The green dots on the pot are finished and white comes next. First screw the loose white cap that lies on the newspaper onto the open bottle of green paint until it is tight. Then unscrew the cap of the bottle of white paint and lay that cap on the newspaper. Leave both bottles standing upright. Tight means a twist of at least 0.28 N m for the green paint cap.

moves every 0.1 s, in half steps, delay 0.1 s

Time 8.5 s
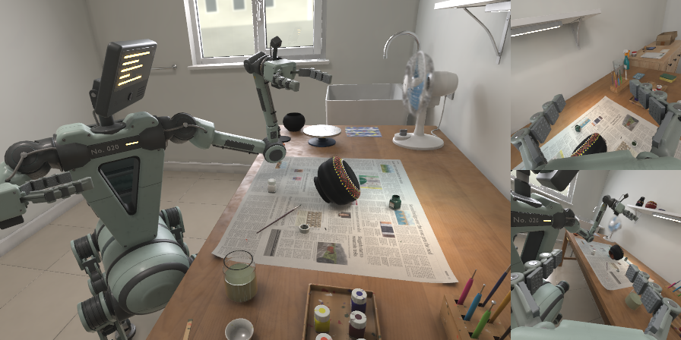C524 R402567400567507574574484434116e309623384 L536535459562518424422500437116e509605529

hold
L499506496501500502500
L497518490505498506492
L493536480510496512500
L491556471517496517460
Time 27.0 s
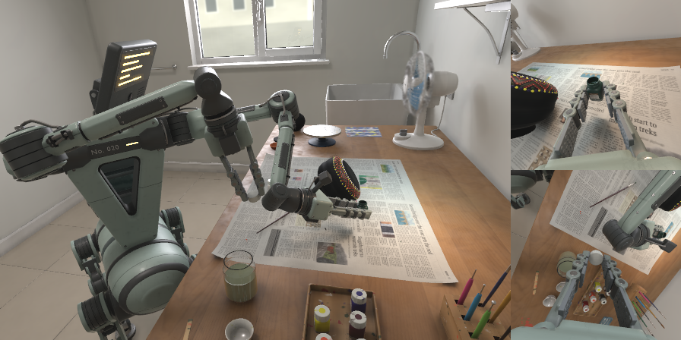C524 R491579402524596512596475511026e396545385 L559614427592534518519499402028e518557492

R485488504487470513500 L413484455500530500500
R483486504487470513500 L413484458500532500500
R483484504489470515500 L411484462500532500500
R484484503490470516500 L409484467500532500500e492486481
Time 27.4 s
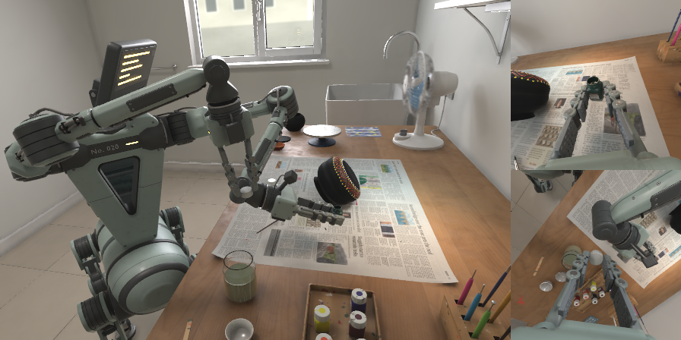C524 R488576403512599506593487535026e400541391 L539610418594534495495500400028e517553489

R487486503490474513500e516478531 L408486468500532500500e490482479
R490490503493482511500e508476525 L407486471500532500500e489484478
R493492501497490505500e502484514 L407484473502532499500e491484476
R497498500498496501500 L406484475503532500500e488482473
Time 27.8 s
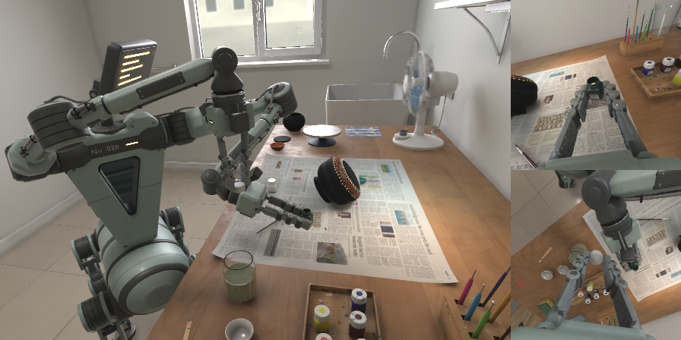C524 R485573403501600501585499553026e403537397 L519607411590534472471499404028e515549485

R502510496 L404486479501530502500e488486471
R506520492 L405484483500530500500e489488468
R508530488 L409486485500530500500e486484468
R510536487 L416488487500528500500e483484467
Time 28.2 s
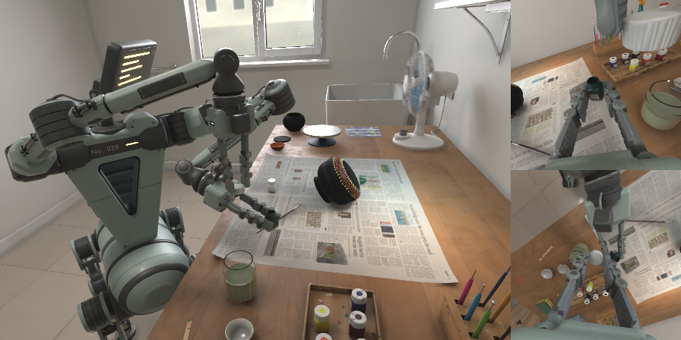C524 R485575402500600500584500554026e403537397 L497603407581534452449500414028e512546479

R507532489 L437490490500520500500e487490475
R503522495 L464494491500512500500e490494482
R502510499 L485498494
R500504500
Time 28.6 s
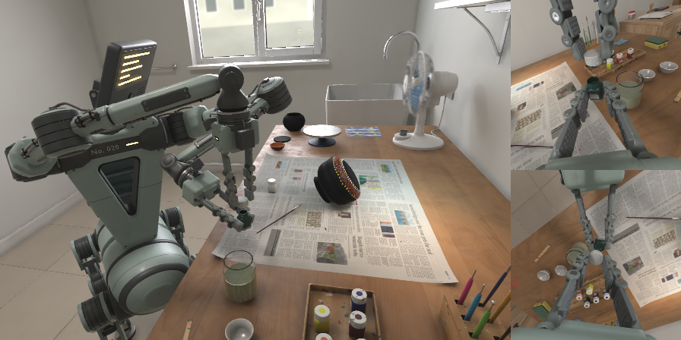C524 R486582400500600500584500554026e404540396 L484601405573534440436500423028e509544473

R500502500 L500502500
hold
hold
hold
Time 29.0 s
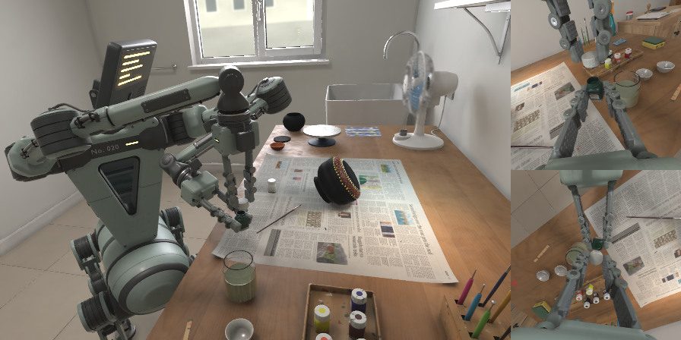C524 R486582400500600500584500554026e404540395 L483601404572534440436500423028e509544472

hold
R498504504
R496510508
R493516511
R492520512
R495522509
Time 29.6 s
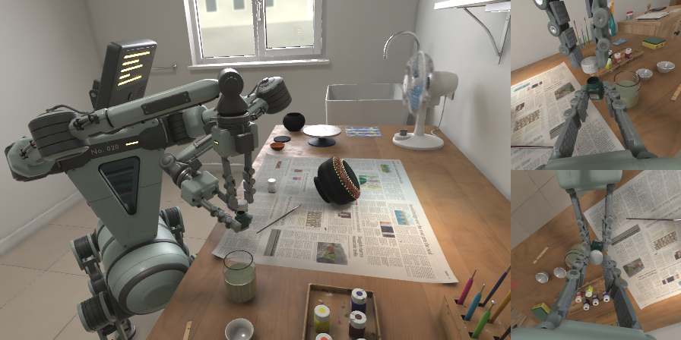C524 R486584402500600500584500554026e403541394 L483601404572534440436500423028e509544472

R498520504
R498516501
R500512500
R500510500
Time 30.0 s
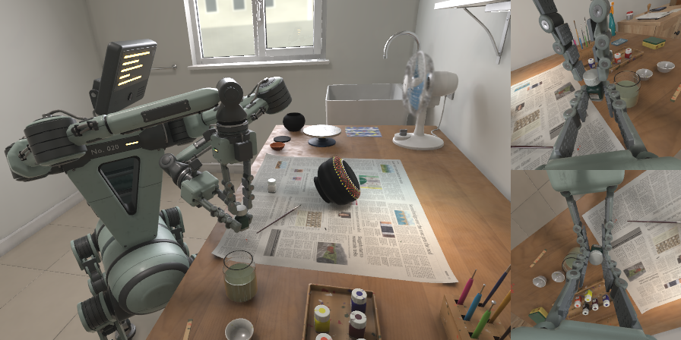C524 R485589403500600500584500554026e402543392 L483601404572534440436500423028e509544472

R500510500
hold
R500506500
hold
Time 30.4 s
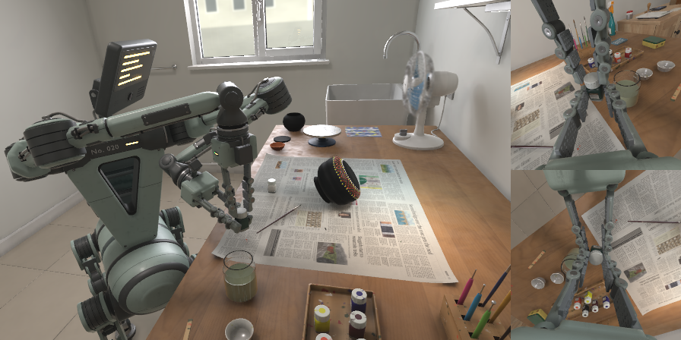C524 R485590403500600500584500554026e402544391 L483601404572534440436500423028e509544472

hold
R499504498500504500500
R499504498500526500500
R500504500500552500500 L500496500
R500506500500574500500
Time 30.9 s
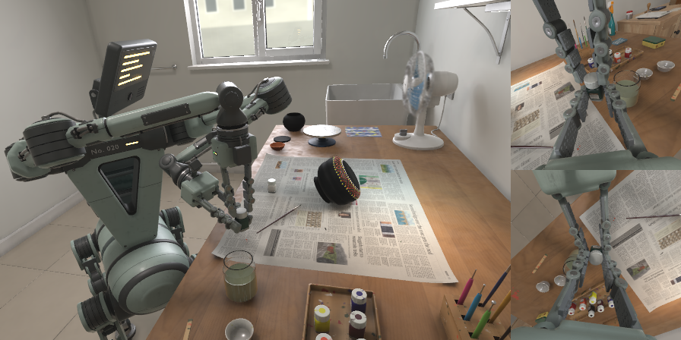C524 R485590403500600500591500542026e402544391 L483601404572534440436500423028e509544472

R500506500500588500500
R500504500500592500500
R500506500500592500500
R500506500500594500500
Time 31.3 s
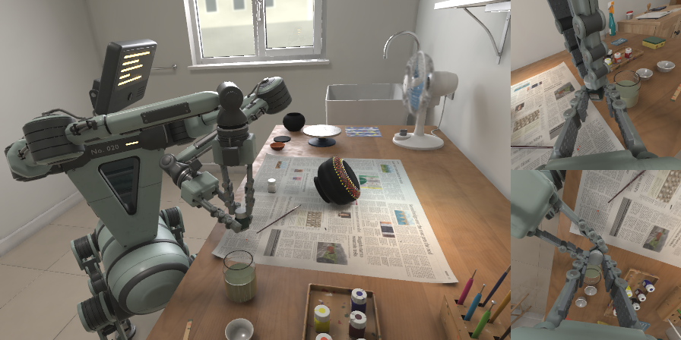C524 R485590403500600500599500487026e401542392 L483601404572534440436500423028e509544472

R500506500500594500500
R500506500498592501500
R500504500498592501500
R500506500500594500500
